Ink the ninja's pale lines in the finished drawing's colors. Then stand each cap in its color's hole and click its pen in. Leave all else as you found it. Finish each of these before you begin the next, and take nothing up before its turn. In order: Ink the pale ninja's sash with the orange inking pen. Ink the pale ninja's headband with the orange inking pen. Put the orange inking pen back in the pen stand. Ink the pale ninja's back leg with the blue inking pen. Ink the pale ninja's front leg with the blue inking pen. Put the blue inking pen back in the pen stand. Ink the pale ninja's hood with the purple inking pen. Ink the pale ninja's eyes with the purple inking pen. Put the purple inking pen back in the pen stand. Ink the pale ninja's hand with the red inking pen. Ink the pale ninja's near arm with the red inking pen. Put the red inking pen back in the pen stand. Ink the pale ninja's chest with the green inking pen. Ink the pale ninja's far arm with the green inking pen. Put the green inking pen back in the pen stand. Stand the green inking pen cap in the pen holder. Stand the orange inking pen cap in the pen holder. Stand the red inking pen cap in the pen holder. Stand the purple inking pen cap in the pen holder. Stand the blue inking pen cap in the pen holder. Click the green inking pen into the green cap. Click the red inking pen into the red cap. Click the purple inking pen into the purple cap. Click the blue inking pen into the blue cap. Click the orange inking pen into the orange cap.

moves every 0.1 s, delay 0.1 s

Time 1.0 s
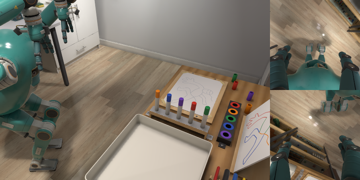C537 R402599439500600499492501600126t500425646i512574647m488574647e352567390 L406606516500600500509500400126t500575645i512426647m488426647e398571587

hold
R500498500 L500498500
R499492500e505498496 L499492500e506502497
R498485500e508492494 L499484500e509500495
R499480499e505485496 L500479500500500499500e507494495
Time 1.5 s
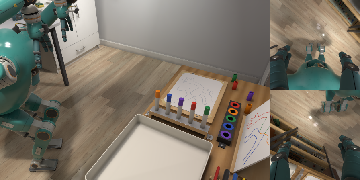C537 R402596439500600499492501600126t500425646i512574647m488574647e353566390 L406604516500600500509500400126t500575645i512426647m488426647e399571586

R500475500500500499500e502481499 L499475500e505489494
R500474500e501479501 L499475500e503487494
R500478500e500479501 L500478500e501486496
R500479500e499480501 L501479500e501485496
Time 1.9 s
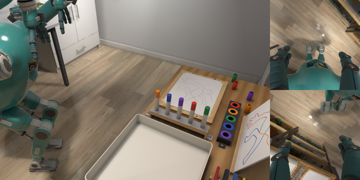C537 R402586439501600499492501600126t500425646i512574647m488574647e354558389 L405593516501600500509500400126t500575645i512426647m488426647e401567584

R500479500e499480501 L501479500e500485496
R500480500e499480501 L500480500e500485497
R500481500e499480501 L500482500e500485498
R501481500e499480501 L500481500e500485498
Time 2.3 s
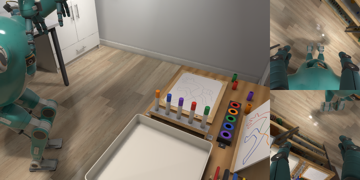C537 R402576439501600499492501600126t500425646i512574647m488574647e354549390 L405584516501600500509500400126t500575645i512426647m488426647e401560582

R501480500e499479501 L500480500e499484498
R500480500e499478501 L500480500e498481499
R500483500e499479500 L501483500e497481500
R501490500500500501500e500484499 L501490500e498486501
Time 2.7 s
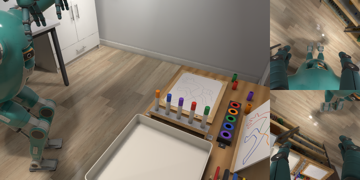C537 R402568439501600499492501600126t500425646i512574647m488574647e353540390 L405575516501600500509500400126t500575645i512426647m488426647e400553582

R502497500e502493499 L501497500500500501500
hold
hold
hold
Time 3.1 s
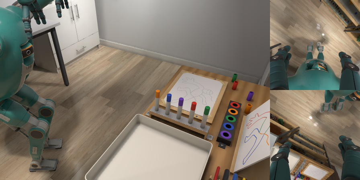C537 R402566439500600499492501600126t500425646i512574647m488574647e354536390 L406574516500600500509500400126t500575645i512426647m488426647e400550582

hold
hold
B503501499
R500500500 B507504496
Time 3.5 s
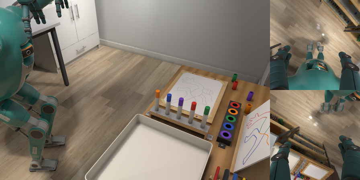C537 R402566439500600499492501600126t500425646i512574647m488574647e354536390 L406573516500600500509500400126t500575645i512426647m488426647e400550582

B513506493
B518509491
B523511489
B528514486
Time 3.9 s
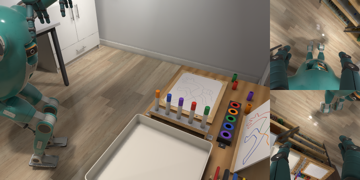C537 R407566440500600499494501600126t500425646i512574647m488574647e356536392 L412573518500600500507500400126t500575645i512426647m488426647e406550583

B533516483
B537518481
B542520479
B546521478
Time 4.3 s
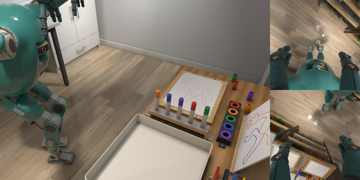C537 R416566443500600499499501600126t500425646i512574647m488574647e364536398 L425573520500600500503500400126t500575645i512426647m488426647e424550587

B549523476
B553525474
B556526472
B559527470
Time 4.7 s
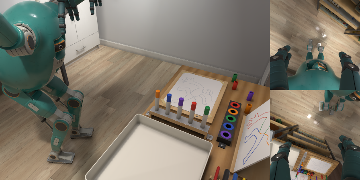C537 R434566448500600499507501600126t500425646i512574647m488574647e377536406 L450573524500600500494500400126t500575645i512426647m488426647e450550590

B560528469
B562529469
L500500500 B564529468
B565530468
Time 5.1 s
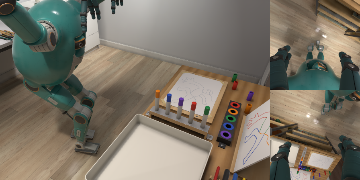C537 R455566451500600499517501599126t500425646i512574647m488574647e394536415 L477573525500600500485500401126t500575645i512426647m488426647e484550591

B566530468
B566530467
B566530467
B565530467
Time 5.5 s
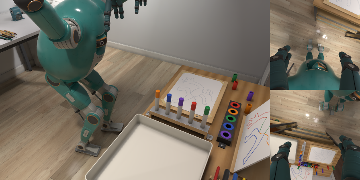C537 R477566452500600499526501596126t500425646i512574647m488574647e413536422 L508573524500600500475500403126t500575645i512426647m488426647e520550588

B564530468
B562529469
B560528470
B558527471
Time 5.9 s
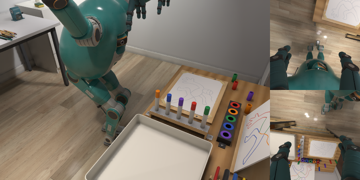C537 R499566451500600499536501593126t500425646i512574647m488574647e432536428 L536573520500600500465500406126t500575645i512426647m488426647e555550582

B555525473
B552524474
B549523475
B545521477
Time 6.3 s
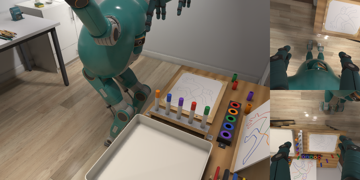C537 R515566449500600499543501590126t500425646i512574647m488574647e449536431 L557574514500600500458500409126t500575645i512426647m488426647e585550574

B540519480
B536517482
B532515484
B527513486
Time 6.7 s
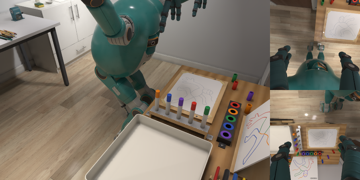C537 R529566446500600499548501588126t500425646i512574647m488574647e461536432 L575573509500600500453500412126t500575645i512426647m488426647e606550567

B522511489
B517509492
B512506494
B507503496
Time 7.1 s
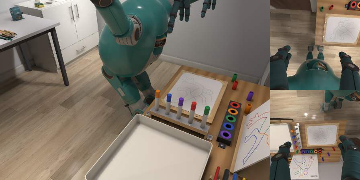C537 R537566444500600499552501586126t500425646i512574647m488574647e469536433 L586574505500600500449500414126t500575645i512426647m488426647e618550562

hold
hold
hold
hold
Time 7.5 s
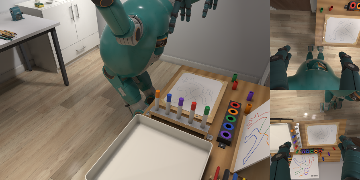C537 R538566443500600499552501585126t500425646i512574647m488574647e470536433 L586573504500600500449500414126t500575645i512426647m488426647e620550561

hold
hold
hold
hold
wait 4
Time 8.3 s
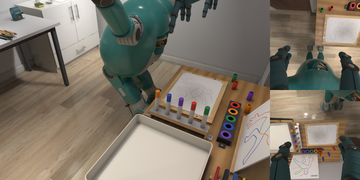C537 R538566443500600499552501585126t500425646i512574647m488574647e470536433 L586573504500600500449500414126t500575645i512426647m488426647e620550561

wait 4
R502505500
R505511501500499500500
R510521501500498500500
R515530502500498500500
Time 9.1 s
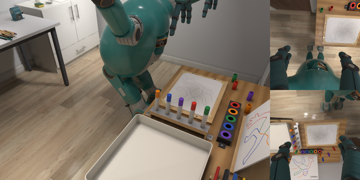C537 R539570444500600499551501586126t500425646i512574647m488574647e470536432 L586573504500600500449500414126t500575645i512426647m488426647e620550561

R519539503500497500500
R521545503500497500500
R522547503501496500500e517503494
R523548503501496499500e521505493
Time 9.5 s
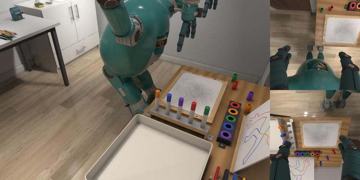C537 R548588445499600499547501588126t500425646i512574647m488574647e475536431 L586573504500600500449500414126t500575645i512426647m488426647e620550561

R524548503500497499500e524506492
R523547503500497499500e527506493
R521543503500496499500e526508493
R518538503500497499500e524509494
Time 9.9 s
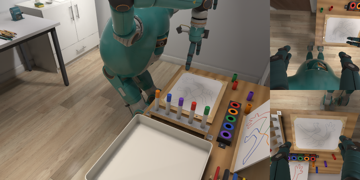C537 R558609446499600499542501591126t500425646i512574647m488574647e486538428 L586573504500600500449500414126t500575645i512426647m488426647e620549561

R513528502500498499500e518508495
R509519501e512508495
R505511501
R503506500501499500500
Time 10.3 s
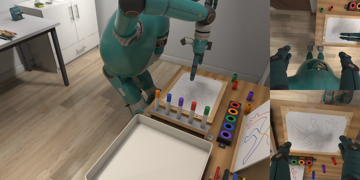C537 R564620447500600499540501592126t500425646i512574647m488574647e495542425 L586573504500600500449500414126t500575645i512426647m488426647e620549561

R502503500
R501502500
hold
hold
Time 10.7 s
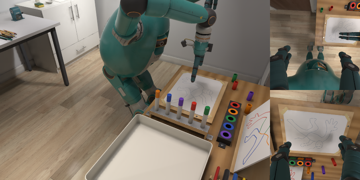C537 R564621447500600500539500592126t500425646i512574647m488574647e496542425 L586573504500600500449500414126t500575645i512426647m488426647e620550561

hold
R497499497t500508500i500492500m500492500
R492498493500498500500t500512500i500488500m500488500
R486497488500496500500t500511500i500489500m500489500
R481496484500495500500t500509499i500490499m500490499
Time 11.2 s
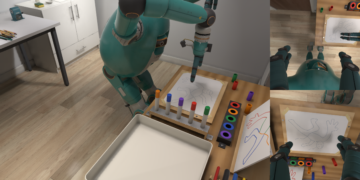C537 R563621445500600500538500593118t500432646i512567647m488567647e494543424 L587573504500600500449500414126t500575645i512426647m488426647e620550561

R480496482501494500500t500507500i500489500m500489500
R480496481501494500500t500506500i500489500m500489500
R479496481500494500500t500506500i500488500m500488500
R479496481500494500500t500507500i500489498m500489498
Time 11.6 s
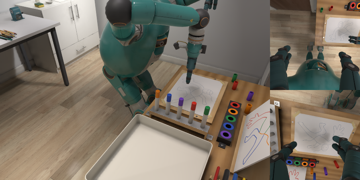C537 R554619438500600501530499595095t500442646i512554647m488554647e483549420 L586573504500600500449500414126t500575645i512426647m488426647e620550561

R479496482501494500500t500507500i500489494m500489494
R479496482501494500500t500508500i500488488m500488488
R480496482500495500500t500508499i500488486m500488486
R479496481500495500500t500509495i500489489m500489489
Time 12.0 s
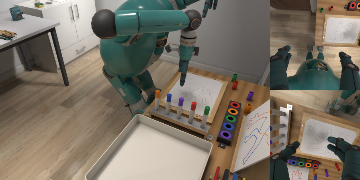C537 R546618431501600502522498598076t500448646i512541643m488541643e471559416 L586573504500600500449500414126t500575645i512426647m488426647e620550561

R479495481500494500500t500509491i500490494m500490494
R479495481500494501500t500510488i500490498m500490498
R480496482501494501500t500512488i500495500m500495500
R480496482501494500500t500510492i500495500m500495500
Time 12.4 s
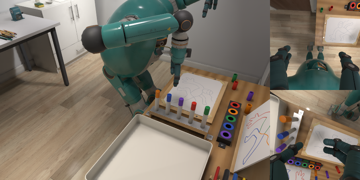C537 R537616423501600503513497599051t500460640i512528631m488528631e462571413 L586573504500600500449500414126t500575645i512426647m488426647e620550561

R479496482500494500500t500508496i500496500m500496500
R479496481500495500500t500506499i500496500m500496500
R480496482501495500500t500505500e489516502
R480496483500494501500t500504500i500500499m500500499e489511503
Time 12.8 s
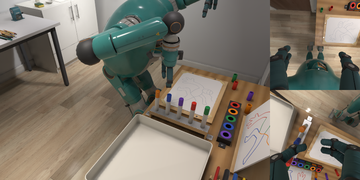C537 R527614415501600504504496600033t500472630i512521631m488521631e456582413 L586573504500600500449500414126t500575645i512426647m488426647e620550561

R483497486500495501500t500506498i500497499m500497499e490503504
R488497489500497500500t500503500i500499500m500499500e491500504
R492498492500498500500t500503498i500497499m500497499e495497503
R496499495t500508496i500493497m500493497e496498502
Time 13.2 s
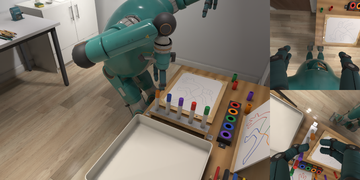C537 R519612408500600506497494600025t500478629i512519630m488519630e451585415 L586573504500600500449500414126t500575645i512426647m488426647e620550561

R498500498500499500500t500501500i500501500m500501500e499498501
R499500499e499497501
hold
hold
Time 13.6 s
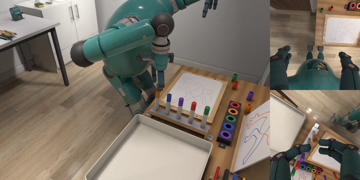C537 R517612406500600506495494600019t500481628i512517629m488517629e450584416 L586573504500600500449500414126t500575645i512426647m488426647e620550561

Ri500501501m500501501
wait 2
R500504501
R500511501
R500521501
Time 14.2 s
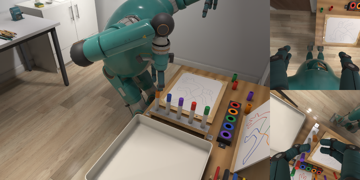C537 R517612406500600506495494600023t500480629i512520631m488520631e450584416 L586573504500600500449500414126t500575645i512426647m488426647e620550561

R500530501500500501500
R501536500
R500538500
R500536500
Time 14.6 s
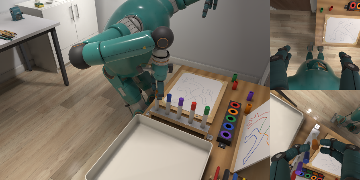C537 R518625406499600506495494600023t500480629i512520631m488520631e447587416 L586573504500600500449500414126t500575645i512426647m488426647e620550561

R500532500
R500524500
R500516500t500504500i500496500m500496500e496499502
R500511500t500505500i500495500m500495500
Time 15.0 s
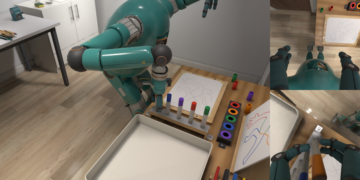C537 R518639407499600506495494600023t500480629i512520631m488520631e445590417 L586573504500600500449500414126t500575645i512426647m488426647e620550561

R500507500i500495500m500495500
R500504500t500503500i500495500m500495500
Rt500503500i500495500m500495500
Ri500495500m500495500
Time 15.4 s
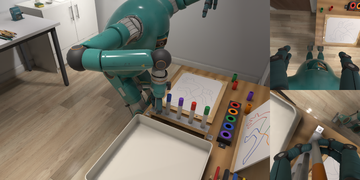C537 R518642406499600506495494600013t500484629i512515631m488515631e445589418 L586573504500600500449500414126t500575645i512426647m488426647e620550561

Rt500498500i500495500m500495500
Rt500499500i500499500m500499500
Rt500506497i500495497m500495497
Rt500513493i500491494m500491494
Rt500517489i500487491m500487491
Rm500486491
Rt500517489i500485491m500485491
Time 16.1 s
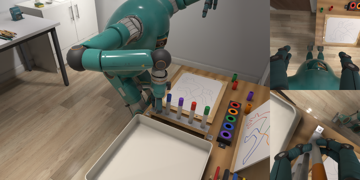C537 R518642407500600506494494600007t500486629i512510631m488511631e445589418 L586573504500600500449500414126t500575645i512426647m488426647e620550561

R499501500
R499496500
R500490500m500484490
R501479500
R500470503
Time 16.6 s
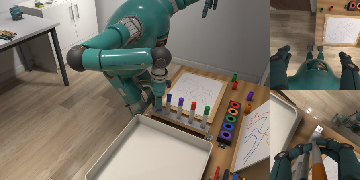C537 R518640407499600506495494600007t500486629i512510631m488511631e445589418 L586573504500600500449500414126t500575645i512426647m488426647e620550561

R499472515
R501479527500499500500
R513490530
R529499526501498500500
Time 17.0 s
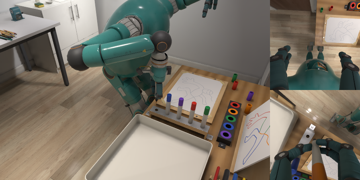C537 R518628414500600505494495600007t500486629i512510631m488511631e446589417 L586573504500600500449500414126t500575645i512426647m488426647e620550561

R543505514502497500500
R550507503502497500500
R553507498502497500500
R553507497502497500500
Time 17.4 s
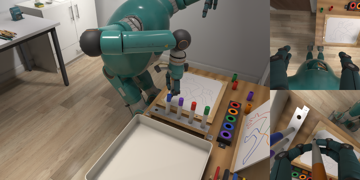C537 R537630419498600507490493599007t500486629i512510631m488511631e461572413 L586573504500600500449500414126t500575645i512426647m488426647e620550561

R550507497501497499500e555464508
R543507497501497499500e548480507
R531508498501497499500
R519509499
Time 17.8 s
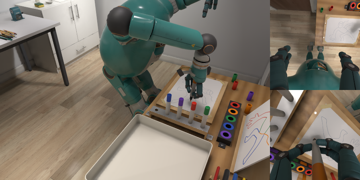C537 R556632418497600509486491599007t500486629i512510631m488511631e485556416 L587573504500600500449500414126t500575645i512426647m488426647e620550561

R508508499
R502506499
R500504499
R500503500
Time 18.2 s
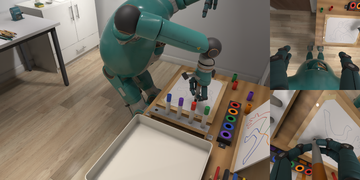C537 R561636418498600509484490598007t500486629i512510631m488511631e491555417 L586573504500600500449500414126t500575645i512426647m488426647e620550561

hold
hold
hold
R499503500
R499505500
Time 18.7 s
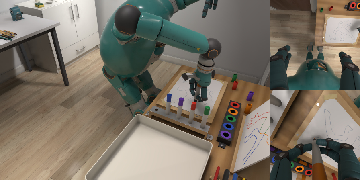C537 R561637418498600509484491598007t500486629i512510631m488511631e491555417 L586573504500600500449500414126t500575645i512426647m488426647e620550561

R499506499
R500505500
R500504500
R500502500
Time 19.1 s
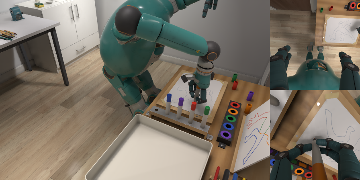C537 R560639418498600509484491598007t500486629i512510631m488511631e491555417 L586573504500600500449500414126t500575645i512426647m488426647e620550561

R500501500
R500501500
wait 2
R500501502
R501501504
R501501508
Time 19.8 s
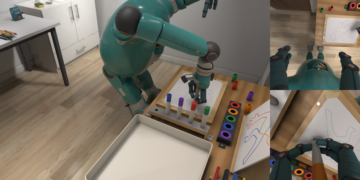C537 R560639418498600509484491598007t500486629i512510631m488511631e492555417 L586573504500600500449500414126t500575645i512426647m488426647e620550561

R501501511
R501501511
R502501511
R503501510
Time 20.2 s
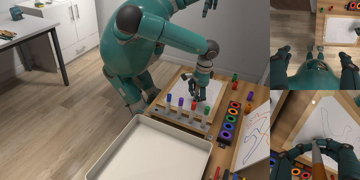C537 R561639422498600509484491598007t500486629i512510631m488511631e492555417 L586573504500600500449500414126t500575645i512426647m488426647e620550561

R504501508
R506501507
R507501507
R506501507
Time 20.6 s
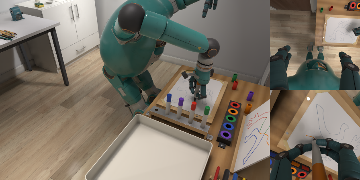C537 R562639425498600509484491598007t500486629i512510631m488511631e495554418 L586573504500600500449500414126t500575645i512426647m488426647e620550561

R505501508
R502501509
R500501509
R499501511
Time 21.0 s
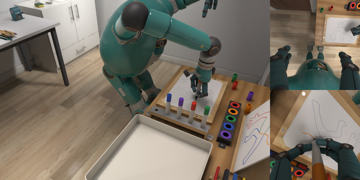C537 R565639429498600509484491598007t500486629i512510631m488511631e497553419 L586573504500600500449500414126t500575645i512426647m488426647e620550561

R498501513
R498501512
R497501510
R496501509
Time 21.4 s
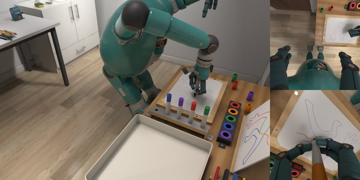C537 R564639433498600509484491598007t500486629i512510631m488511631e497552419 L586573504500600500449500414126t500575645i512426647m488426647e620550561

R495501509
R495501510t500516490m500484489
R496501510
R497501511
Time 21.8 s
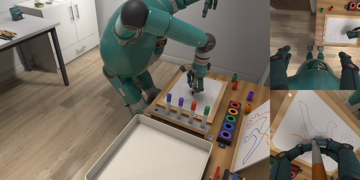C537 R563639437498600509484491598007t500486629i512510631m488511631e496551419 L586573504500600500449500414126t500575645i512426647m488426647e620550561

R498501511
R499501509
R499501507
R500499504
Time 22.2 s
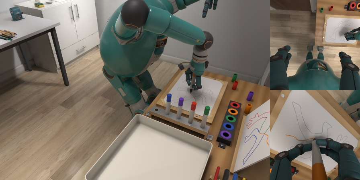C537 R562639442498600509484491598007t500486629i512510631m488511631e497550420 L586573504500600500449500414126t500575645i512426647m488426647e620550561

R501497501501500499500
R505495500501500498500
R510495501501500497500
R517497503501500496500
